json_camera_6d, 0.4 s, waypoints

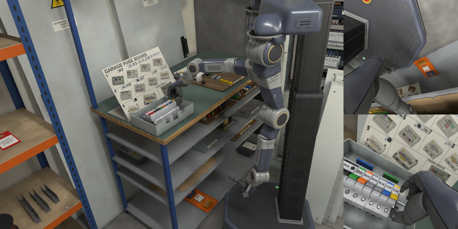R 14 -65 1499, -4 93 36, -72 -28 64, 30, tips 15 15 125, 15 77 125, 7 43 74, -10 40 66, -21 39 59. L 344 372 1503, -54 2 84, -58 -73 -36, 96, tips 15 12 123, 21 -106 124, 4 -106 125, -13 -107 122, -28 -104 102. Base. Camera 1616, -10 -86 -50
{"right": {"position": [0.014, -0.065, 1.499], "rotation": [-0.692, 0.230, -0.684, -0.720, -0.276, 0.636], "gripper": 0.030, "thumb": [0.015, 0.015, 0.125], "index": [0.015, 0.077, 0.125], "middle": [0.007, 0.043, 0.074], "ring": [-0.010, 0.040, 0.066], "little": [-0.021, 0.039, 0.059]}, "left": {"position": [0.344, 0.372, 1.503], "rotation": [-0.604, 0.686, -0.406, -0.582, -0.727, -0.364], "gripper": 0.096, "thumb": [0.015, 0.012, 0.123], "index": [0.021, -0.106, 0.124], "middle": [0.004, -0.106, 0.125], "ring": [-0.013, -0.107, 0.122], "little": [-0.028, -0.104, 0.102]}, "base": [0.000, 0.000, 0.000]}

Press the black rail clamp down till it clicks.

{"right": {"position": [0.015, -0.062, 1.500], "rotation": [-0.692, 0.231, -0.684, -0.720, -0.276, 0.636], "gripper": 0.014, "thumb": [0.015, 0.027, 0.125], "index": [0.015, 0.067, 0.125], "middle": [0.007, 0.043, 0.073], "ring": [-0.010, 0.040, 0.066], "little": [-0.021, 0.039, 0.059]}, "left": {"position": [0.344, 0.372, 1.503], "rotation": [-0.604, 0.686, -0.407, -0.582, -0.728, -0.363], "gripper": 0.096, "thumb": [0.015, 0.012, 0.123], "index": [0.021, -0.106, 0.124], "middle": [0.004, -0.106, 0.125], "ring": [-0.013, -0.107, 0.122], "little": [-0.028, -0.104, 0.102]}, "base": [0.000, 0.000, 0.000]}
